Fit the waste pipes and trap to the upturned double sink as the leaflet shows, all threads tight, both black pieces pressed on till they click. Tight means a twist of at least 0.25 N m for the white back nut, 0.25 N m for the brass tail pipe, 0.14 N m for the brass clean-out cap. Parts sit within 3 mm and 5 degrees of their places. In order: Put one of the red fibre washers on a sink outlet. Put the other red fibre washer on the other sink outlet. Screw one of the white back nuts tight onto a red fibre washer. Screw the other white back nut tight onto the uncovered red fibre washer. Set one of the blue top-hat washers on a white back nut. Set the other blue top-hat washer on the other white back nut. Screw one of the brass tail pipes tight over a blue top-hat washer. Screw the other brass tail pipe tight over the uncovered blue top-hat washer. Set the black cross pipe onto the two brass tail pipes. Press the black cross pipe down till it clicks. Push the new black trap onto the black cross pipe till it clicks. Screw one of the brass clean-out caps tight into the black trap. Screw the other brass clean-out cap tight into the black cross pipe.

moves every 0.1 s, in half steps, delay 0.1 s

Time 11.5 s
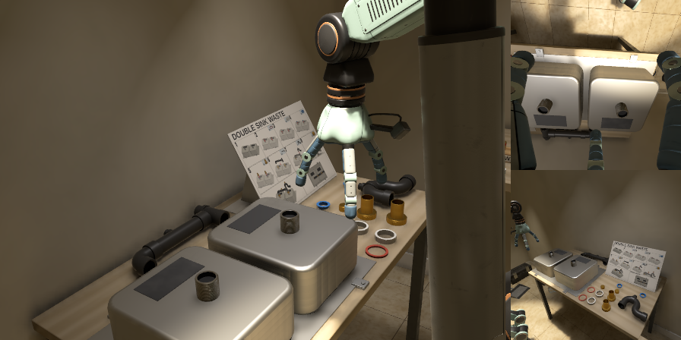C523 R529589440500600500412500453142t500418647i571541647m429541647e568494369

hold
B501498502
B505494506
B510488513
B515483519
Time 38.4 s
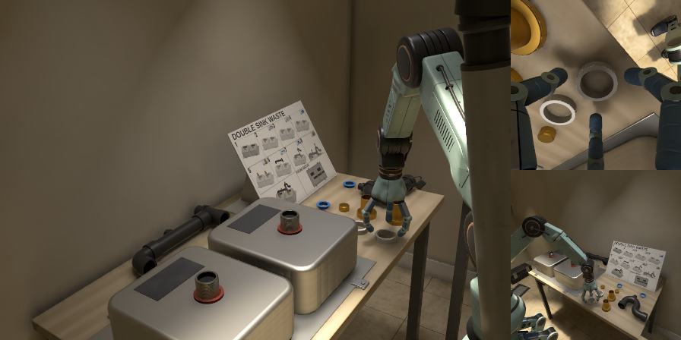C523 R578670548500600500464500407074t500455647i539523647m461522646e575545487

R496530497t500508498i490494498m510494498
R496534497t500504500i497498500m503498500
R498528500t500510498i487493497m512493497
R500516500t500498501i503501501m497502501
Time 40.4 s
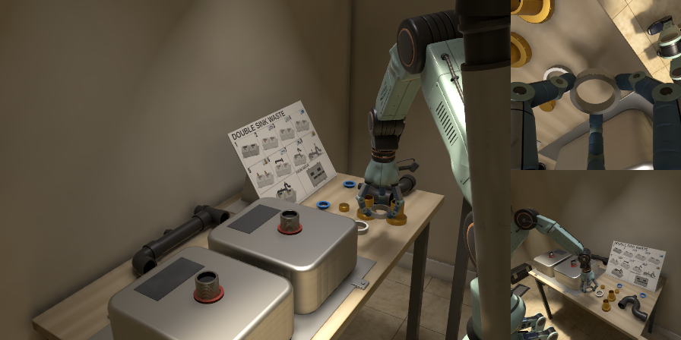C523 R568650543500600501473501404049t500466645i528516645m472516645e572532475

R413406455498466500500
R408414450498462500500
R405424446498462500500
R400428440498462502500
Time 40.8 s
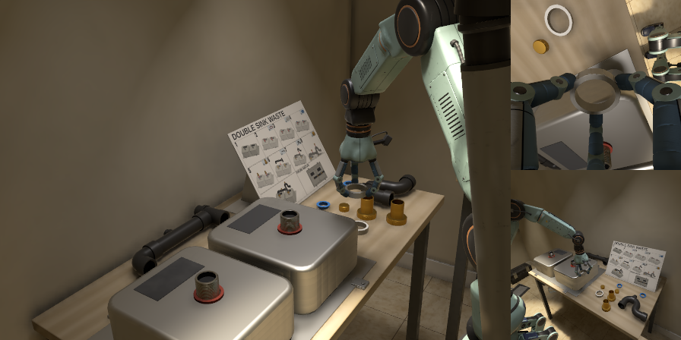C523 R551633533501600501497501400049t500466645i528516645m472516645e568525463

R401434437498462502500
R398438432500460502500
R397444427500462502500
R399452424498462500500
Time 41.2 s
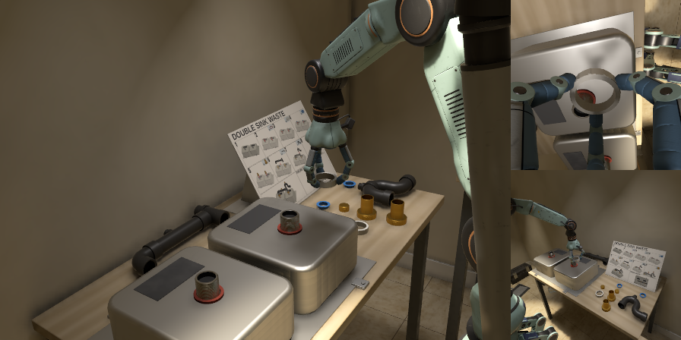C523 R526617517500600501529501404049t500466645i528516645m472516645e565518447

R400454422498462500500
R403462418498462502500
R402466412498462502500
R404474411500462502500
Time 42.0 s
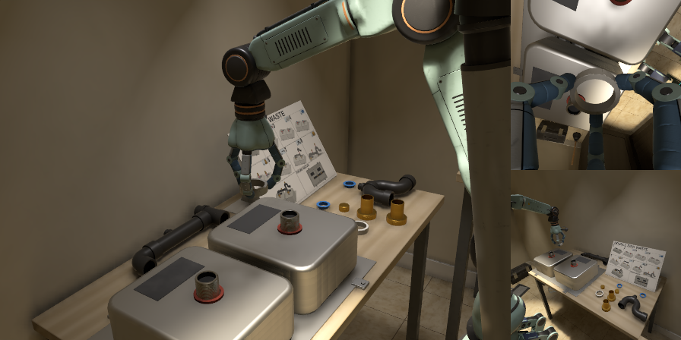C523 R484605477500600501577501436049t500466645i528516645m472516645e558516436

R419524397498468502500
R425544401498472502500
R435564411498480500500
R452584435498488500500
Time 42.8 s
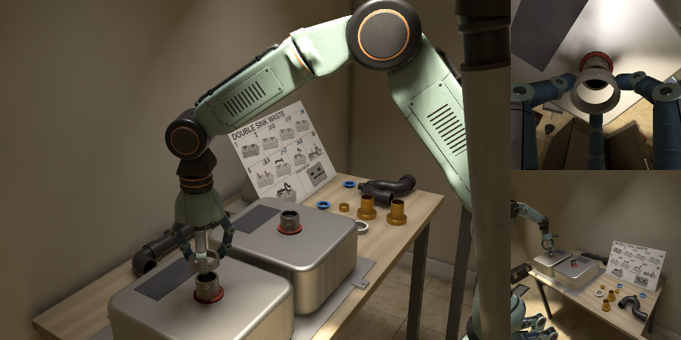C523 R465630449500600501590500456049t500466645i528516645m472516645e540525434

R502508502
hold
R500500500
R500500500
R502510500
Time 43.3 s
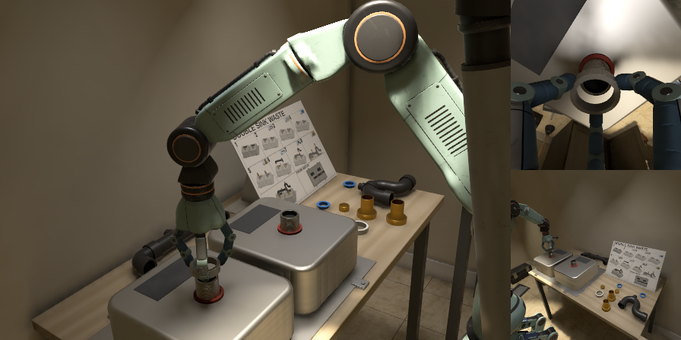C523 R465631450500600500590500456049t500466645i528516645m472516645e539525434

R502520500498498500500
R502524500
R500524500500500500500
R500530500
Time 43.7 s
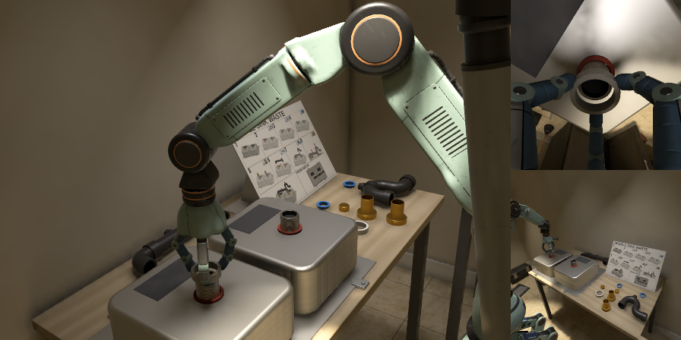C523 R465634450500600499590500456049t500466645i528516645m472516645e538526435

R500536500
R500534500
R500526500
R500512500
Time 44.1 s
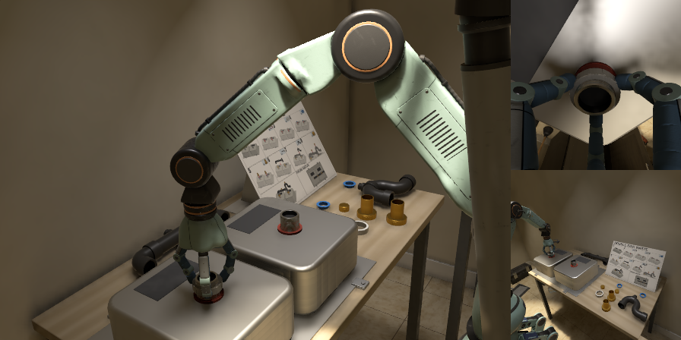C523 R465641450500600500590500456049t500466645i528516645m472516645e535529435

hold
hold
R500508498500528500500
R500508498500560500500
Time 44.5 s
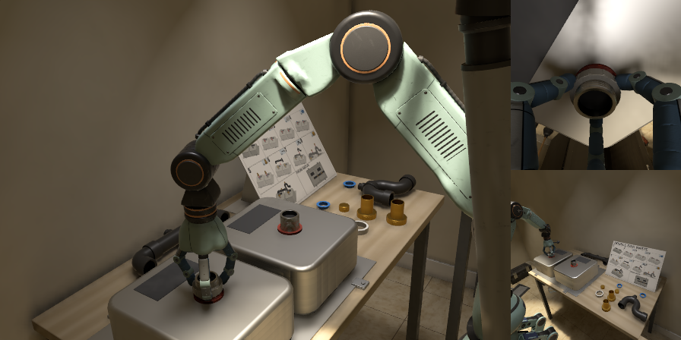C523 R465642450500600500589500454049t500467645i528516645m472517645e535529435

R500508500498588500500
R498508500498606500500
R498508500500616500500
R498508500500618500500
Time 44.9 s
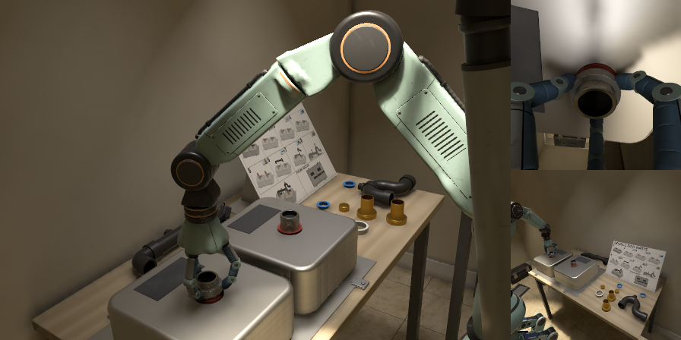C523 R465642450499600500539500408049t500467645i528516645m473517645e535529435

R498508502498618500500t500528488i464480479m533478480
R498510502498620500500
R498510502498620500500
R497508504500618500500
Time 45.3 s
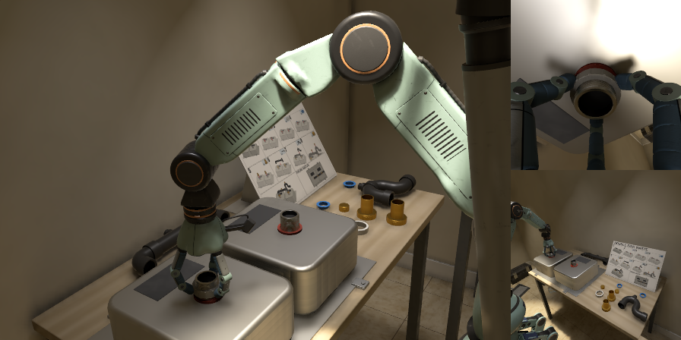C523 R465642450500600500464500407049t500467645i528516645m473517645e535529435

R497510504500620500500
R499510504498620500500
R499510504498618500500
R499510504500618500500
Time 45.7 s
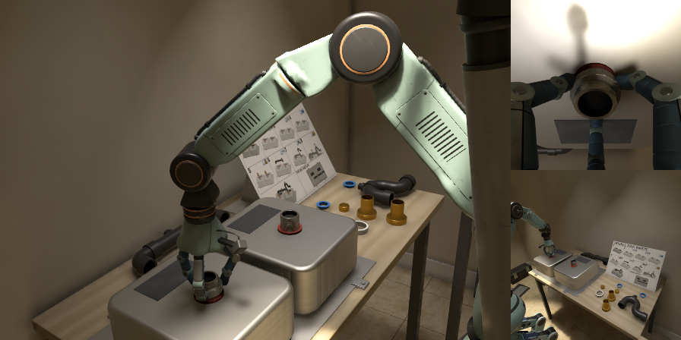C523 R465642450500600500402500480049t500467645i528516645m473516645e534529435

R501510504500618500500
R501510504498620500500
R501510504498620500500
R503510505500618500500
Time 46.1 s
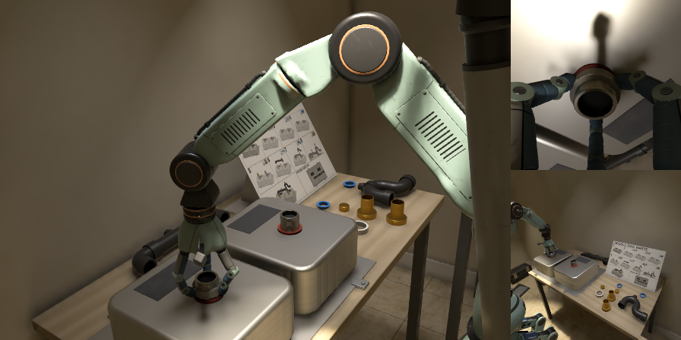C523 R465642450500600500422500563049t500466645i528516645m473516645e534529436

R504510503500620500500
R504510503500620500500
R504508503498618498500
R504508501498618498500
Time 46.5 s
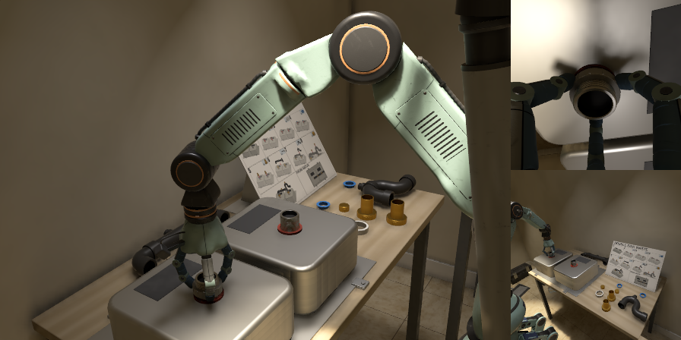C523 R465642450500600500489500599049t500466645i528516645m473516645e535529435

R504506501500618500500
R504506501500618500500
R502504498500618498500
R502504498498614498500
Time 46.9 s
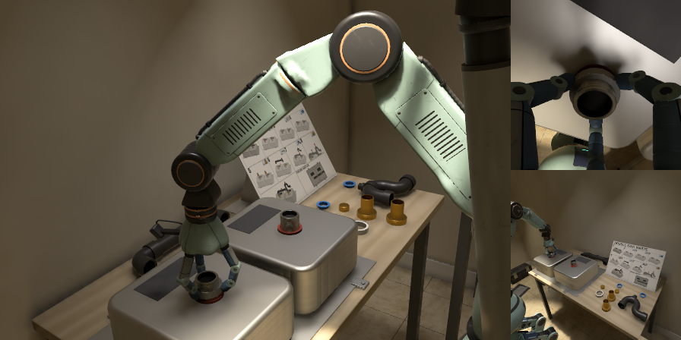C523 R465642450500600500577500564049t500466645i528516645m472516645e535529435

R502504498498592500500
R502502500500562500500t500522492i472485486m526484487
R502502500500536498500t500508498i490495497m510494497
R502504500500516500500t500499500i501500500m500501500
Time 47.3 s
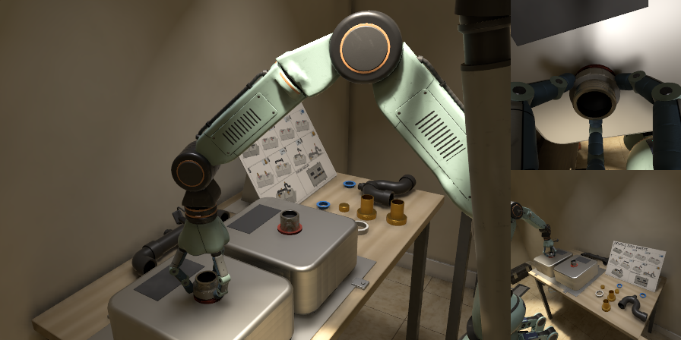C523 R465642450500600500600500509049t500466645i528516645m472516645e535529435

R502504500500502500500t500497500i503502500m498502500
R502502500500488500500t500496500i504503500m496502500
R500502500500460500500t500495501i506504501m493504501
R500498502500434500500t500494501
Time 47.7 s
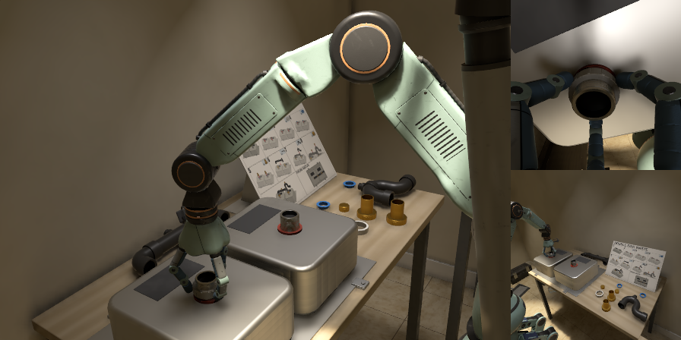C523 R465643450500600500599500513057t500461645i531518645m469518645e535529435

R500498502500412500500t500497501
R500500502500400500500i502501501
R500500502500396500500
R500500502500394500500
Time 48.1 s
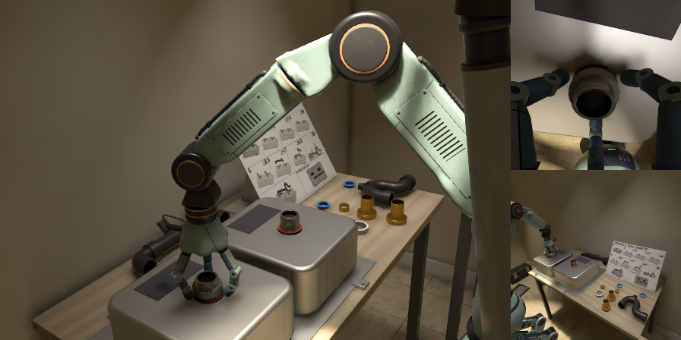C523 R465643450500600500568500573067t500458646i536520646m464521646e535529436

R500500502500394500500
R500500502502392500500
R500500502502394500500
R498500500500394500500
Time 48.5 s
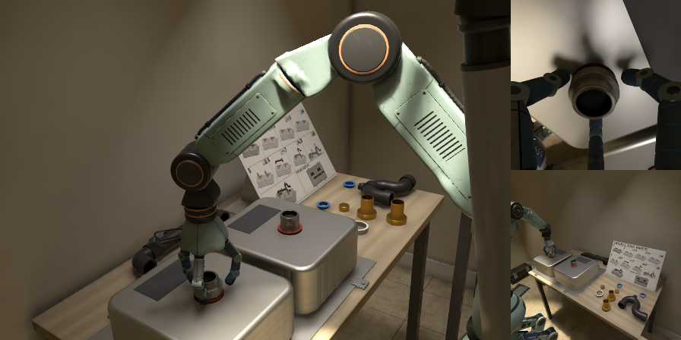C523 R465643451500600501494499600067t500458646i536521647m464521646e535529436

R498500500500394500500
R498500500500392500500
R498500500500392500500
R498500500500394500500
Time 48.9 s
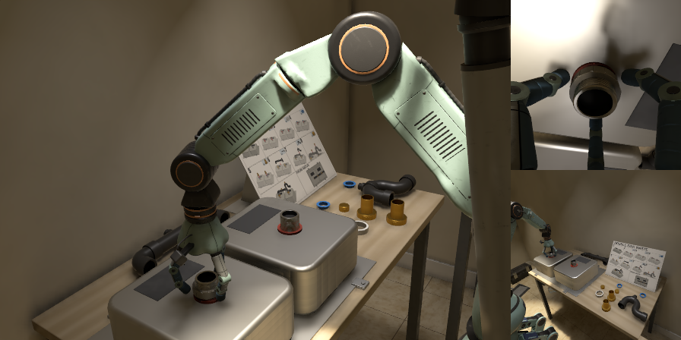C523 R465642451500600500430500572067t500458646i536521647m464521646e534529436

R498500500500394500500
R498500498500394500500
R498500498500394500500
R500500498502394500500
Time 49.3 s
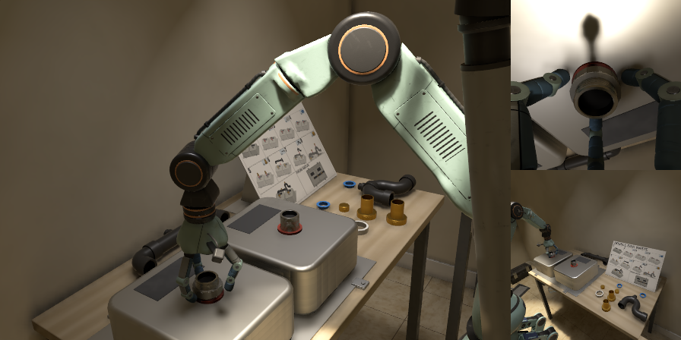C523 R464642450500600500401500489067t500458646i536521647m464521646e534529436

R500500498502394500500
R500500498500394500500
R500500498500392500500
R500500498500396500500t500505500i495498500m504498501
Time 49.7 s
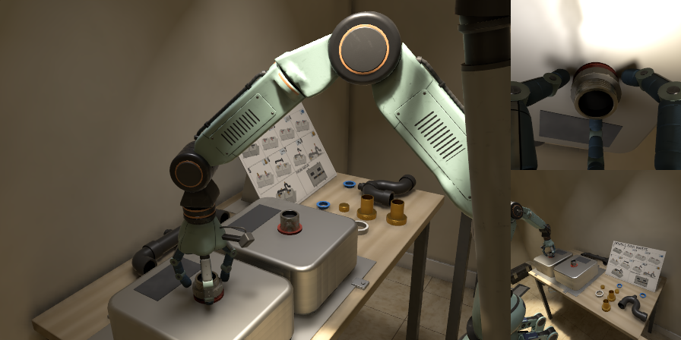C523 R464642450500600500439500421067t500458646i536521647m464521646e534529435

R500500498500404500500
R500500500502420500500t500505500i495498500
R502500500502446500500t500505500i495497500m505497500
R502500498500470500500t500505500i496497500m505497500
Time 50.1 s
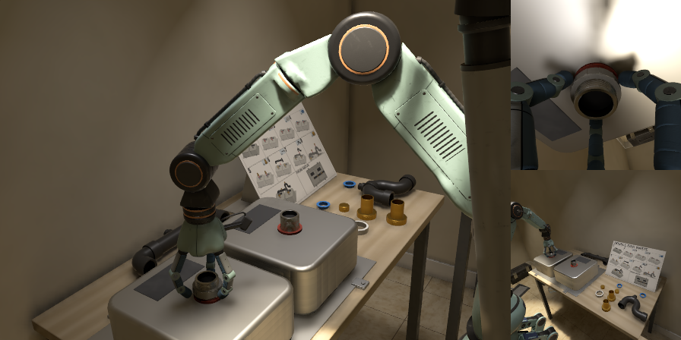C523 R465642450500600500500500400058t500463647i532519647m468519647e535529435

R500500500500486500500t500505500i495497500m505497500
Rt500499500i500499500m502499500
Rt500512496i485491494m515491494
Rt500524491i470482485m530483485
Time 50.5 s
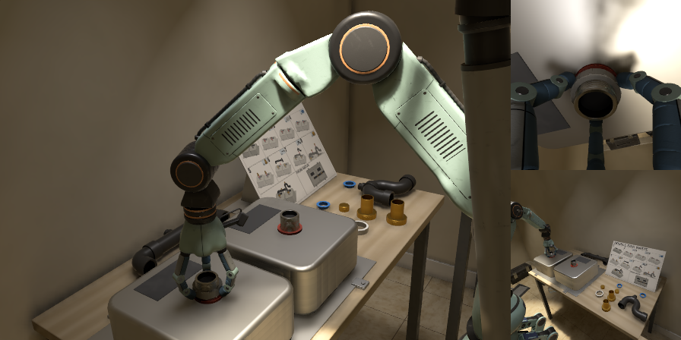C523 R465642450500600500510500401052t500465647i529517647m471517647e535529435

R500502500500504500500t500533484i461477474m539477474
R498500500500528500500t500532485i462477475m538478476
R498502500500556500500
R498500502500586500500
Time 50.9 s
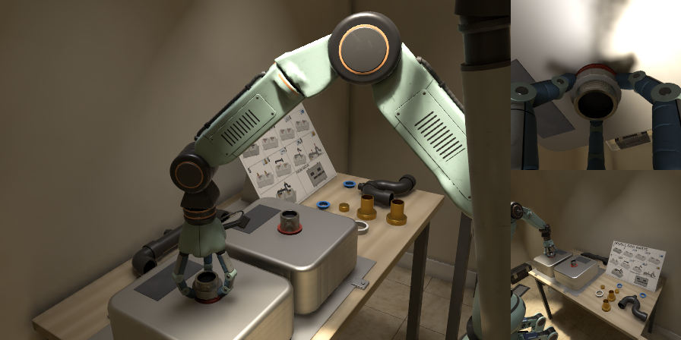C523 R465643450500600500495500400049t500467646i529516646m473517646e534529435

R498500502498608500500m536477477
R500502502498614500500
R500502502500616500500
R499500504500618500500
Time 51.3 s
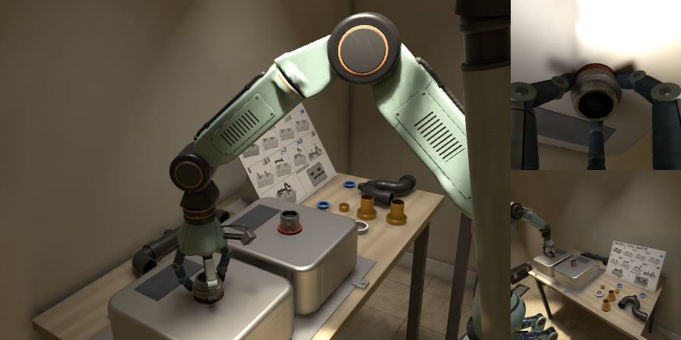C523 R465643450500600500418500442049t500467646i529516646m473517646e534530435

R499500504500620500500
R499502504500620500500
R499502504500618500500i461479476m535477477
R501502504500618500500
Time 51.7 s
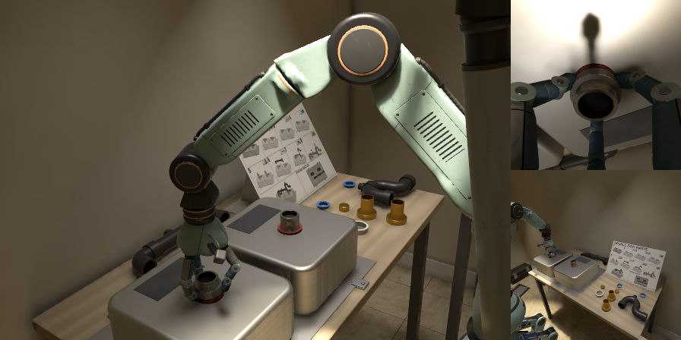C523 R465643450500600500404500528049t500467646i529516646m473517646e534530435

R501502504500618500500
R501502504500620502500
R501502504500618502500
R504502503500618500500
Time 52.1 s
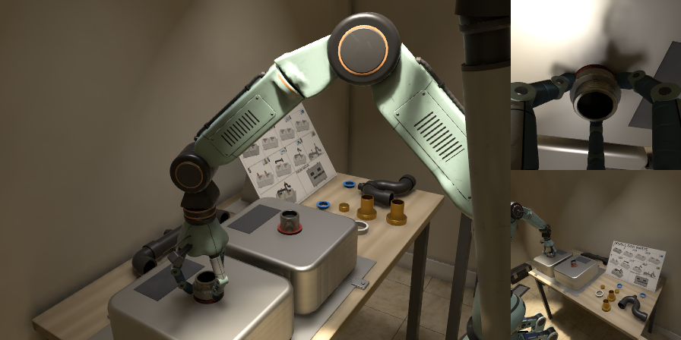C523 R465643450500600500452500588049t500466646i529516646m473516646e534530436

R504502503500618500500
R504502503500616500500
R504502503500616500500
R502502500500618500500
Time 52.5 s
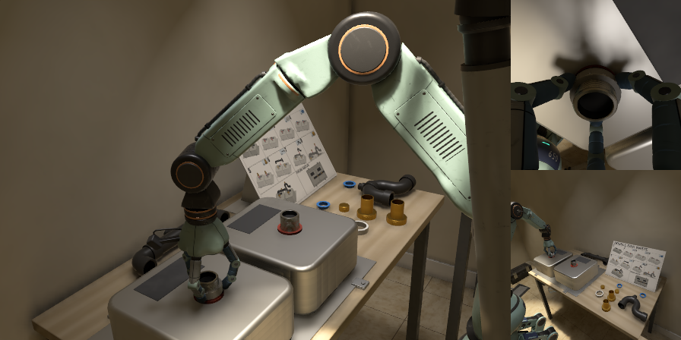C523 R465643450500600500548500588049t500466646i529516646m473516646e534529436

R502502500500616500500
R502502500498590500500
R502502500500560500500t500524491i469484484m528482485
R502502502500536500500t500509498i489494497m510493497
